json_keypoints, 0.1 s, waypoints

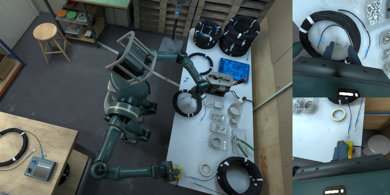R 446 -421 863, 67 23 -70, 32 -95 0, 0. L 495 123 831, 1 1 -100, 80 -60 1, 42. Base. Camera 276 -542 2053, -11 43 -90, 97 24 0
{"right": {"points": [365.0, -448.1, 947.2, 442.3, -411.2, 862.6, 448.8, -430.1, 862.6]}, "left": {"points": [493.8, 122.0, 950.5, 520.2, 104.2, 830.7, 470.4, 141.2, 830.3]}, "base": [0.0, 0.0, 0.000]}

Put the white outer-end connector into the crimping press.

{"right": {"points": [365.0, -448.2, 947.0, 442.2, -410.9, 862.4, 448.9, -430.3, 862.4]}, "left": {"points": [550.9, 68.3, 953.5, 578.3, 51.5, 833.8, 526.9, 86.2, 833.3]}, "base": [-0.7, -0.1, 0.000]}
